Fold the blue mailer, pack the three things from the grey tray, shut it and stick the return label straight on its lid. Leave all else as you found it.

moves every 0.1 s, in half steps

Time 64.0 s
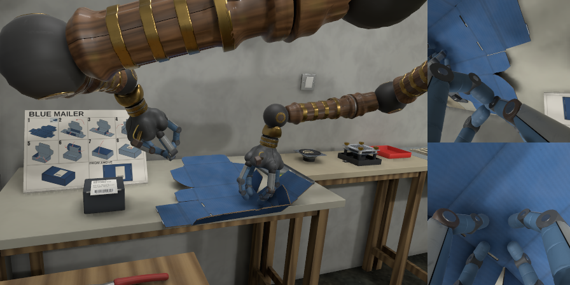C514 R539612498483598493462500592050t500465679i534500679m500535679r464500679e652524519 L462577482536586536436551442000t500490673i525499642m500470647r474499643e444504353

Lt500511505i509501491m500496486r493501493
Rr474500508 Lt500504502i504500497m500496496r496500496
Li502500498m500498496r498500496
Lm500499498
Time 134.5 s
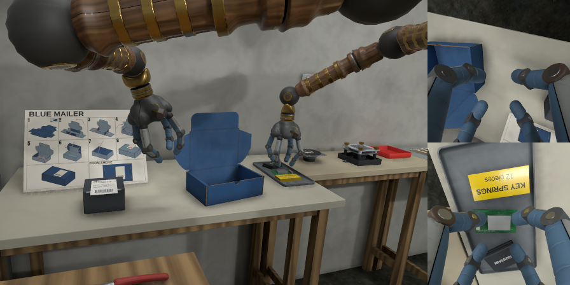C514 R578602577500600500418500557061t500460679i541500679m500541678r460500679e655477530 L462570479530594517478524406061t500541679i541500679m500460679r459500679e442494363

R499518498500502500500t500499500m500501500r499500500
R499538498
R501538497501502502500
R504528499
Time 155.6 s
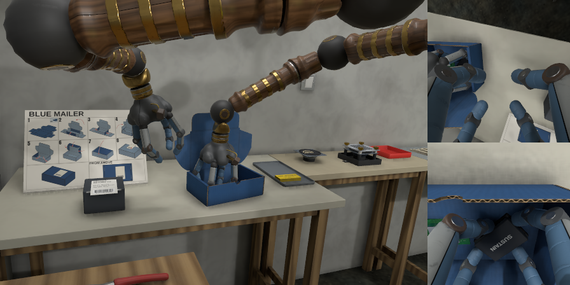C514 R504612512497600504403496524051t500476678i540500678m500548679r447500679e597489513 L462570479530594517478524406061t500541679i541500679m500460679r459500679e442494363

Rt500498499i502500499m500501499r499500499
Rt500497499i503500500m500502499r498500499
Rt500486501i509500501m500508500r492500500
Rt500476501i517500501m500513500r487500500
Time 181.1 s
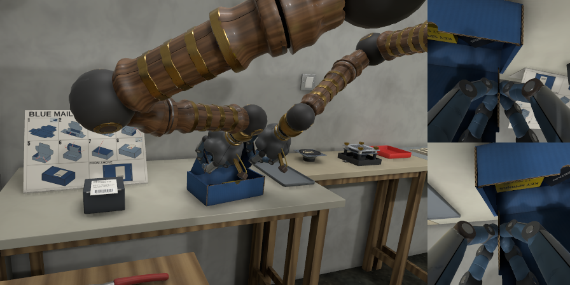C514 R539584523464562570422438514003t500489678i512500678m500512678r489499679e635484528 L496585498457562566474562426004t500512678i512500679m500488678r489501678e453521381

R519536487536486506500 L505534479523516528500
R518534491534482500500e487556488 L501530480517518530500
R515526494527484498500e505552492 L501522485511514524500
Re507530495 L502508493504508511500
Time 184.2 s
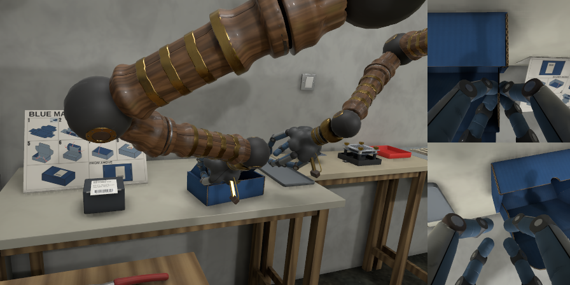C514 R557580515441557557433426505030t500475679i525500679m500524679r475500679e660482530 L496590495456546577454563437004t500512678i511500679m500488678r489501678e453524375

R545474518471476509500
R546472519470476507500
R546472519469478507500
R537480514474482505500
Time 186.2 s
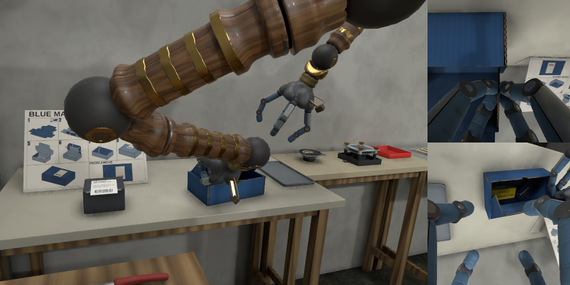C514 R555555521456589513414454522109t500435679i564500679m500564679r436500679e659417515 L496590495456546577454562437004t500512678i512500679m500488678r489501678e453524375

R480480499493500486500e476498498
R478480498493500486500e472500500
R475480496491498486500e479512508
R463484497489498483500e475542524
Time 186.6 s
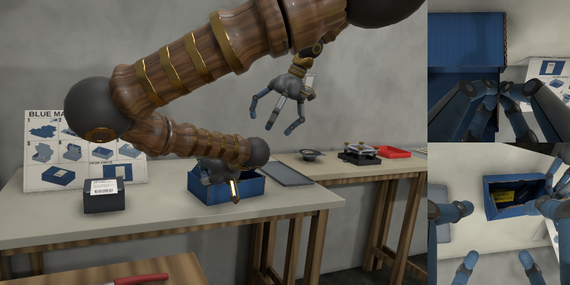C514 R550551521466594507409465524110t500435679i565500679m500565679r435500679e654416515 L496590495456546577454562437004t500512678i512500679m500488678r489501678e453524375

R442490492488498474500e455580540
R423502488486498469500e427610546
R411514484486500469500e399622537 Lt501484490i479508486m495519488
R404520482486500469500
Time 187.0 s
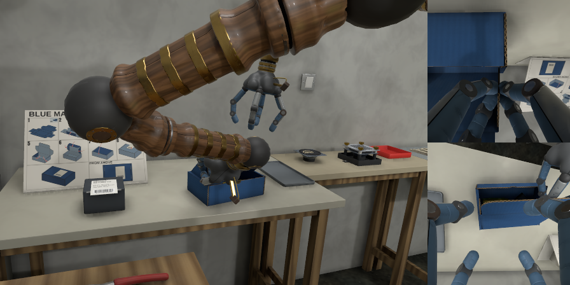C514 R533552518488599496404489526110t500435679i565500679m500565679r435500679e640436523 L496590495456546577454562437004t500512678i512500679m500488678r489501678e453524375

R404522482488500468500
R418528481490498472500
R441538485488500479500e388570475
R470546494488500485500e422562480
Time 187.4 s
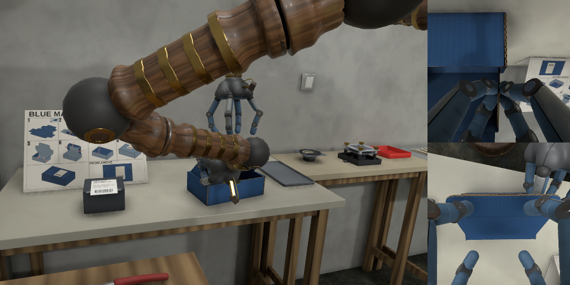C514 R517559515508598485404512525110t500435679i565500679m500565679r435500679e612453520 L495590495456546577454563437004t500512678i512500679m500488678r489501678e453524375

R492548501490500491500
R503536503494500496500
hold
hold
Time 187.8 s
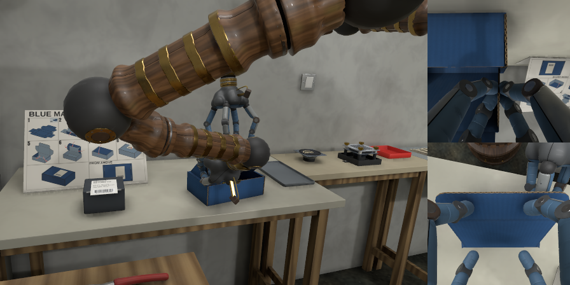C514 R516565515511597480404516524109t500435679i565500679m500565679r435500679e607460518 L495590495456546577454562437004t500512678i512500679m500488678r489501678e453524375

R503498497 Lt501485491i479505487m496517489
Lt500493496i490504494m497509495r510499494
Lt500501500i500501500m499500500r499500500
Li501500500m500499500
Lt500501500i501500500m500499500r499500500
Lt500502499i502500499m499498499r498499499
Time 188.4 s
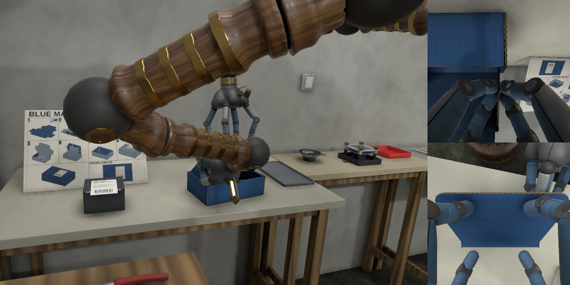C514 R516565515511597481404516524109t500435679i565500679m500565679r435500679e607460518 L495590495456546577454563437008t500514679i514499679m501486679r487501679e453524375

Lt500503499i503501499m499497499r497499499
Lt500510500i510501500m499490500r489499500
Lt500512500i511501500m499488500r489499500
Lt500507501m499492501r492500501
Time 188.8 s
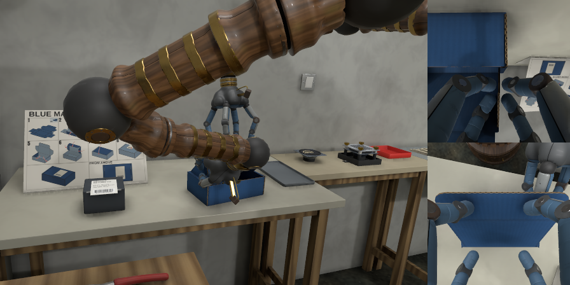C514 R516565515511597481404516524109t500435679i565500679m500565679r435500679e607460518 L495590495456546577454563437025t500523678i521500678m500479678r479500678e453524375

Li504500501m500497501
hold
Rt500500501
Li499500500
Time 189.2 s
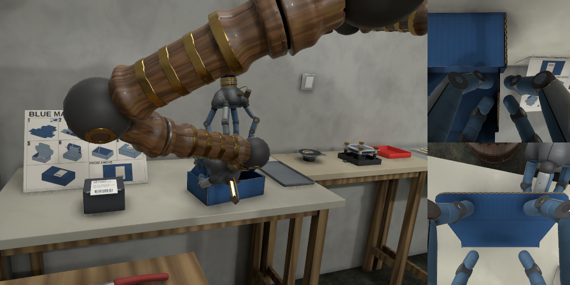C514 R516565515511597481404516524109t500435679i565500679m500565679r435500679e607460518 L495590495456546577454563437030t500525679i525500679m500475679r476500679e453524375

hold
L510494488502498499500
L525486469506494498500
L531480457510496498500e505516479
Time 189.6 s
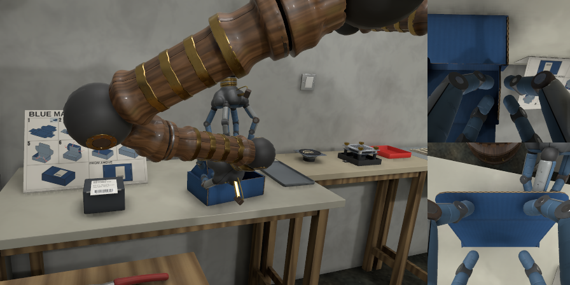C514 R516565515511597481404516524109t500435680i565500679m500565679r435500679e607460518 L499588490455544578457565438030t500525679i525500679m500475679r476500679e454526373

L525480452511504500500e496498472
Rt500500499 L506488459507514508500e481472466
L486496469504524516500e470444471
L476500477501530521500e465426475
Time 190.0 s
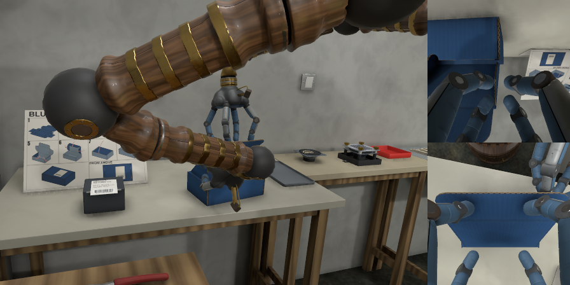C514 R516565515511597481404516524109t500436679i565500679m500565679r435500679e607460518 L498586483462537585444564447030t500525679i525500679m500475679r476500679e450520366

L475502477499532522500e466420478
L473500478499532522500e475436460
L473500480499532522500e485462431
L475498477499532522500e495478412
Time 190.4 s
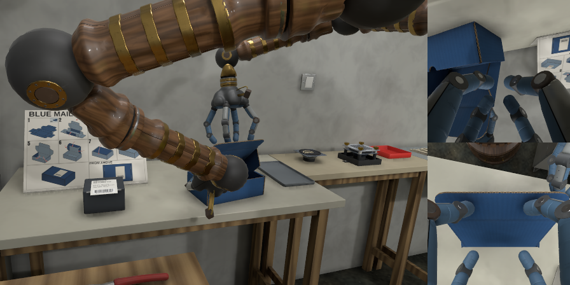C514 R516566515511597481404516524109t500436678i565500679m500565679r435500679e607460519 L493586478478533592424553463030t500525679i525500679m500475679r476500679e445508356

L475498477499532522500e503486409
L473498478499532522500e507488410
L473500480499532522500e514496410
Rt500499500 L473500480501534521500e520504410
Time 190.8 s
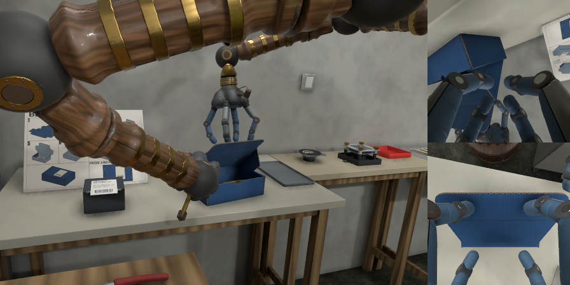C514 R516565515511598481404516524109t500436678i565500679m500565679r435500679e607460519 L487586474495531595409539483030t500525679i525500679m500475679r476500679e446505336

L473498480501534521500e520502427
Rt500499501 L479498484499524515500e511496455
L491498493e505500483
L502498499e501504497
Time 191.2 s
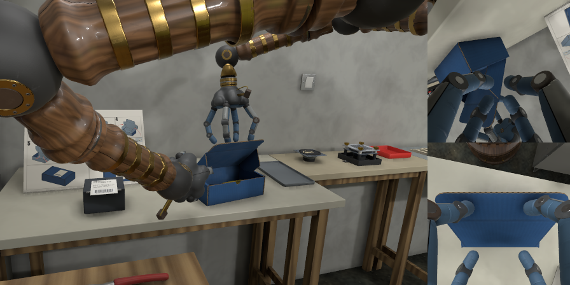C514 R516565515511597481404516524109t500435679i565500679m500565679r435500679e607460519 L484587471506531595405531496030t500525679i525500679m500475679r476500679e449505325

hold
hold
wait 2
L504498500
Rt500499499
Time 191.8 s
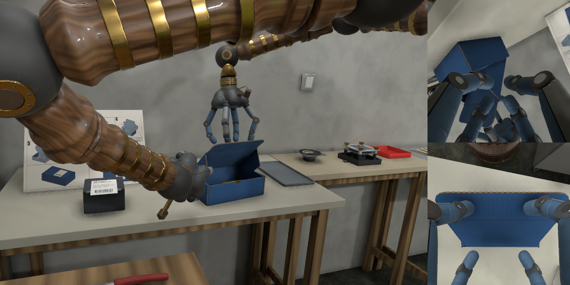C514 R516565515511597481404516524109t500435679i565500679m500565679r435500679e607460519 L484586471506531595405531496030t500525679i525500679m500475679r476500679e449505325

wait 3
Lt500499500
Lt500489499i501499502m500499503r499499503
Lt500471495i501497505m499496507r496498507
Lt500456486i513495510m499493508r497497507
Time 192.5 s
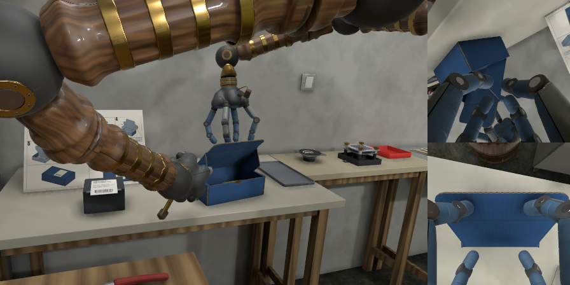C514 R516565515511598481404516524110t500435678i565500679m500565679r435500679e607460519 L484586471506531595405531496020t500513678i526499682m500473683r473500683e449505325

Rt500500501 Lt500461483i511496508m499494507r495497507
Li501497503m500495504r495498504
Li494499500m500501501r500499502
Lt500496497r501500500
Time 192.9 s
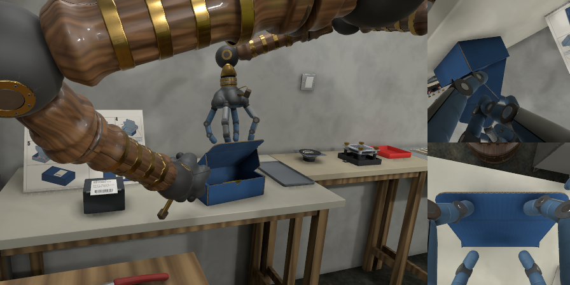C514 R516565515511597481404516524110t500435679i565500679m500565679r435500679e607460519 L484586471506531595405531496000t500475662i533495689m499466690r467497690e449505325

Lt500502502i494501495m500506496r505501496
Lt500507505i494503480m500508481r506502480
Lt500521514i501504458m501505458r500503458
Lt500519512i507504452m501494449r494502451
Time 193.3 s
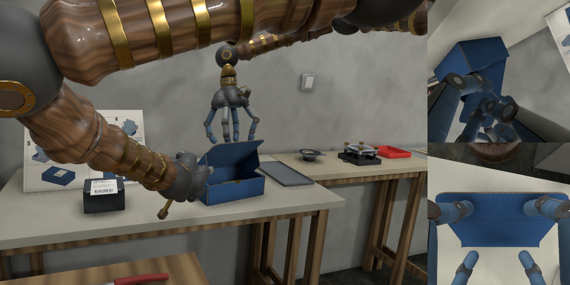C514 R516565515511597481404516524110t500435679i565500679m500565679r435500679e607460518 L484586471506531595405531496000t500478664i521498667m499468675r479499668e449505325

Lt500516511i512502469m501499461r489501468
Lt500512507m500496482
Lt500507504i506500497m500496496r494500497
Li503500496m500498496r497500496
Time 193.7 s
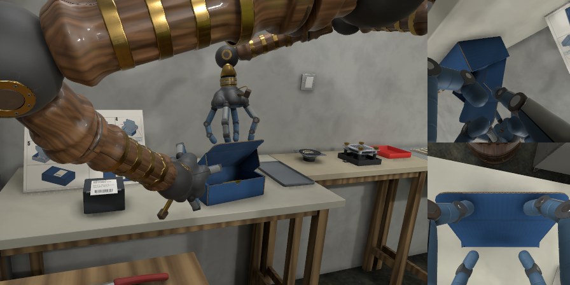C514 R516565515511597481404516524110t500435679i565500679m500565679r435500679e607460518 L484586471506531595405531496012t500499678i533500636m500467635r468500636e449505325

Rt500501500 L507500506
L523514528
L537528548
L541534559
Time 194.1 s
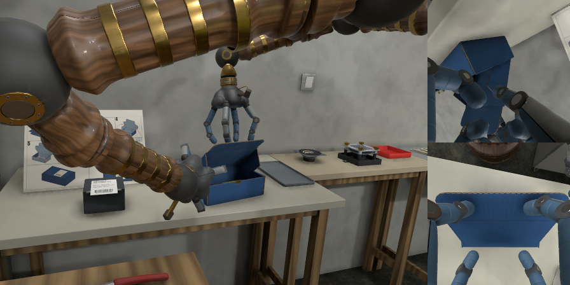C514 R516565515511597481404516524109t500436679i565500679m500565679r435500679e607460518 L488590477506530595405531496014t500500679i534500632m500466632r466500632e448509332

L542532557
Rt500499499 L537522548e497524573
L532510541
L528504536
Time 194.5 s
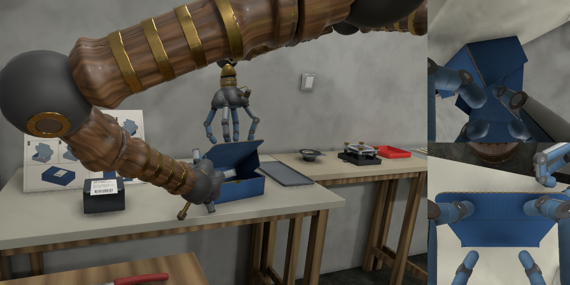C514 R516566515511597481404516524109t500435678i565500679m500565679r435500679e607460519 L496595489506531595405531496014t500500679i534500632m500466632r466500632e448515347

L526504529
L516510515
Rt500500501 L506514504
L502510499
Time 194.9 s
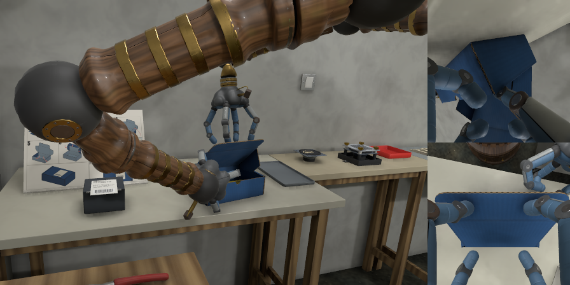C514 R516565515511598481404516524109t500435678i565500679m500565679r435500679e607460519 L499597493506530595405531496013t500499678i534500632m500466632r466500632e449518352

hold
Lt500502501
hold
R504504499497500499500
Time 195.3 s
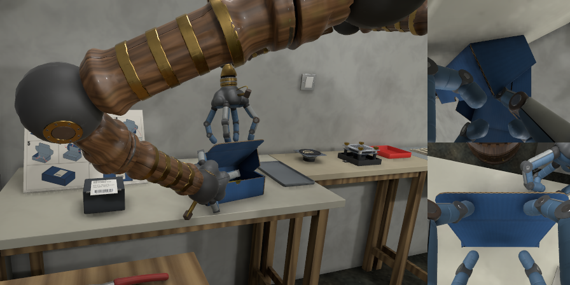C514 R516565515511597481404516524109t500436679i565500679m500565679r435500679e607460518 L499597493506531595405531496012t500498678i534500632m500466632r466500632e449518352

R507518491489500493500 Lt500503502
R513530484481500490500 Lt500504502
R516536481482500492500t500499500
R516536479487500494500 Lt500504502
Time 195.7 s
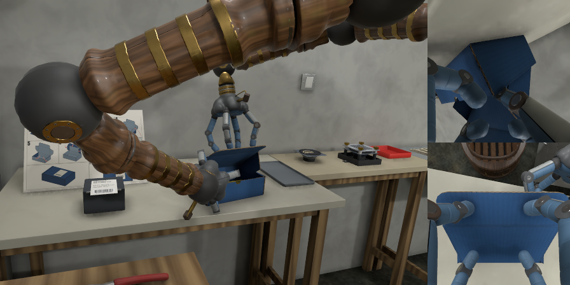C514 R519572511518593469406525521109t500436679i565500679m500565679r435500679e604469518 L499597493506531595405531496012t500498677i534500632m500466632r466500632e449518352

R514536480494500496500e489528493
R513536483502500499500e495518498 Lt500505503
R510530488513500506500t500499500e508496504 L502502499500500500500t500506503
R510522492521500511500i501500501e518474508
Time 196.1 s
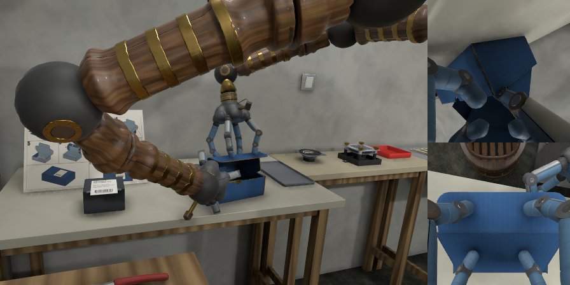C514 R520577509515595473405522523110t500435679i564501678m500564678r435500678e605471518 L499598493506531595405530496013t500499678i534500632m500466632r466500632e449518352

R509516490527500516500t500501500e522460509
R508514493532500518500t500501500i502499502r500500501 L502502499t500505503
R504520499534500517500
R500526506532500516500
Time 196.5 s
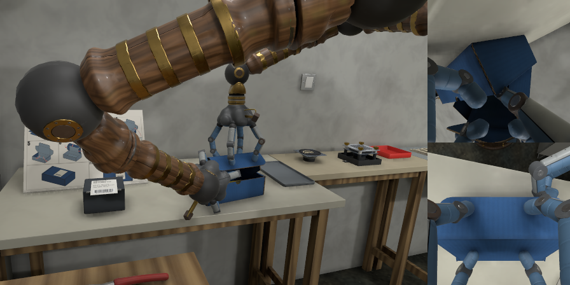C514 R520581509503600495403504526110t500436679i566499679m500565679r435500679e609461520 L499598493506531595405530496015t500501680i534500632m500466632r466500632e449518353

R493528515522500513500r500500501 Lt500505502
R488526526511500507500i498501501e485510495 Lt500506503
R486520531494500496500e481532494 Lt500505502
R486510531484500491500i498502500 L499502498
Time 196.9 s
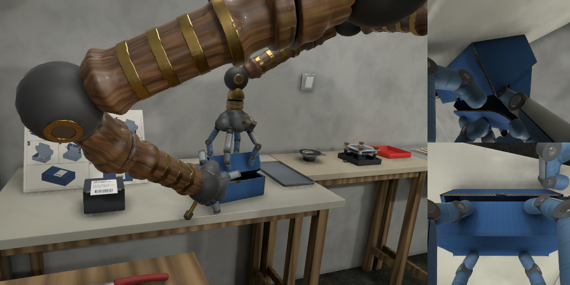C514 R517585514502600497403503526111t500434679i567499680m500565679r434500679e607462519 L499597493506531595405530496015t500501679i534500632m500466632r466500632e449518353

R492506520487500494500t500501500r501500500 L494494489t500505502
Ri497503499 L487486477t500504502
L476478458
Rt500502500i497502499 L465468445e494466436
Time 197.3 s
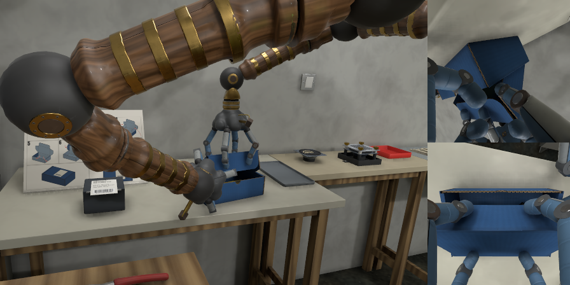C514 R516585516504600494404506526111t500434679i566500680m499566679r434501679e606465519 L495594486506531595405531496019t500505681i534500632m500466632r466500632e448515346

Ri497502499m501499501r502499500 L458450439t500497499e491448431
Rt500502500i497502499 L453436443t500496498e493438428
L444432457499500498500t500496498e498440430
Ri497502499m502498500r503498499 L434438471500496494500e505456434
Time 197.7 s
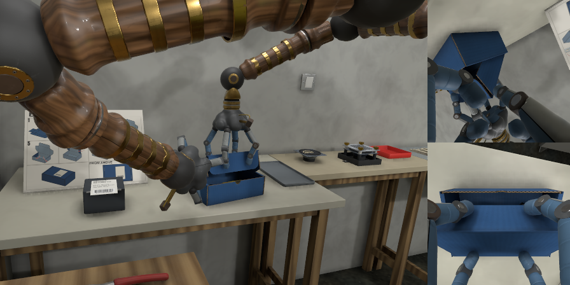C514 R516585516504600494404505526111t500435679i565500679m499566679r434501679e606465519 L483581475505531595405532495015t500501679i534500632m500466632r466500632e446502331

L434460477503490484500e517492432
Rt500502499r503498499 L439482478504484475500
Ri496502499r503498500 L447498477502480471500
Rm502497500r503498500 L453504477502478470500
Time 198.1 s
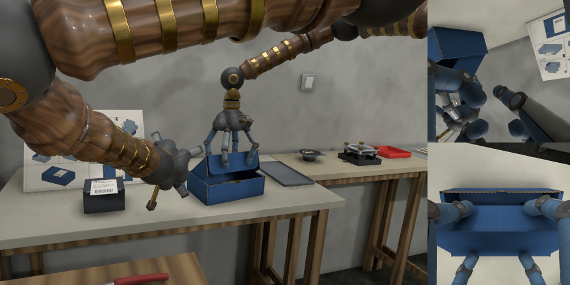C514 R516585516503600494404505526111t500435678i565500679m499566679r434501679e606465519 L469578470499530595414549484015t500500679i534500632m500466632r466500632e451503317

Rt500502500 L458506479502478470500
Rr504498500 L458506479502478470500
L458506477502480470500e527528469
Ri496502500 L456504478502480471500e524524472
